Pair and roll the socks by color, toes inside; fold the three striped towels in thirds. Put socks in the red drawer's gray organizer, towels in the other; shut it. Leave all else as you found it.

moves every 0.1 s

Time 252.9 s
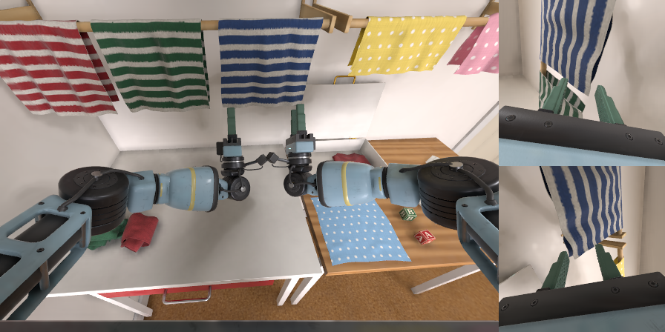C545 R533567376496429570504430429044e586564297 L486567373496429571495571571045e430571300 E500545

R497495511 L498495510500500499500
R498494507 L499494506
R500492503 L500492502
R500491500 L500492500
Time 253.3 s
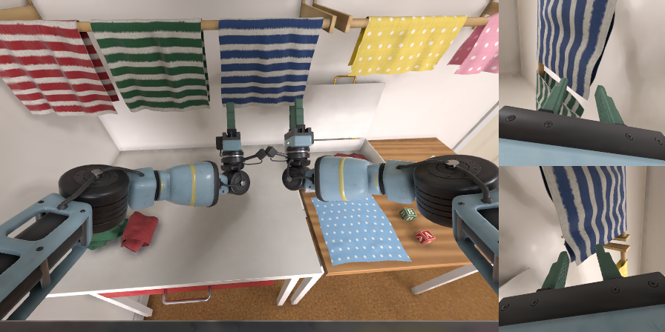C545 R532565379496429570504430429044e585563298 L486565376495429571496571571045e431570300 E500545

R500492500 L500492500
R500496500 L500495500
hold
hold
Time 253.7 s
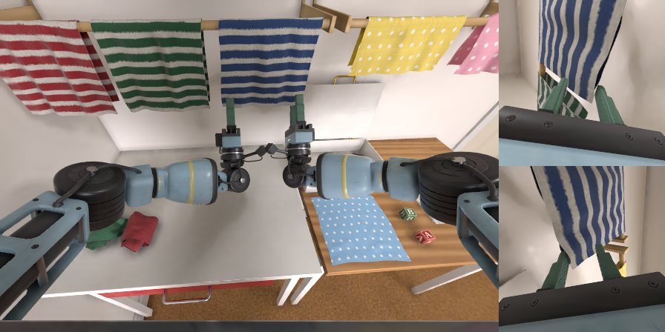C545 R532562380496429570504429429044e586561298 L486563376495429571496571570045e430568300 E500545

L500500500
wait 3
R500500502 L500500502
R500500504 L500500504
R499498504 L500498503
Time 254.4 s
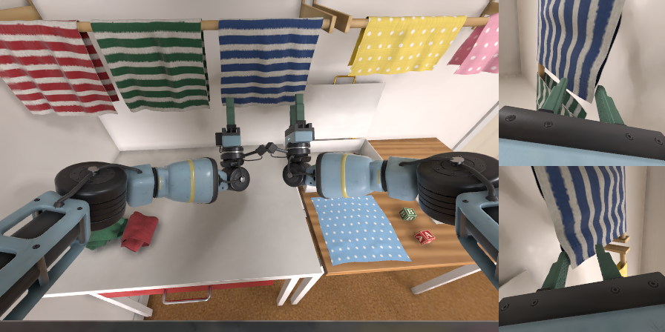C545 R532562381496429570504429429044e585562298 L486563377495429571496571571045e430568300 E500545

R500496502e499495502 L500497501
R500496500
L500499500
L500499500
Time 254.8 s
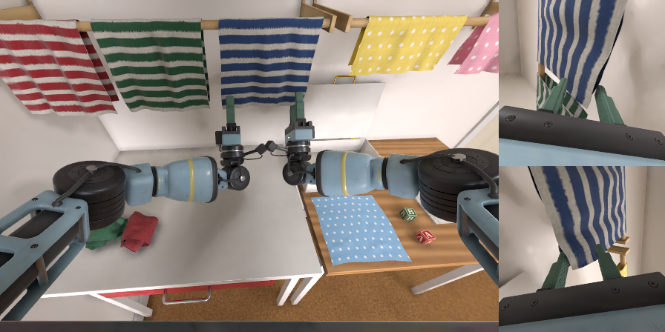C545 R532561381496429570504429429044e585560298 L486561377495429571496571571045e430568300 E500545

hold
hold
R500500500500500500493 L500500500500500500493
hold
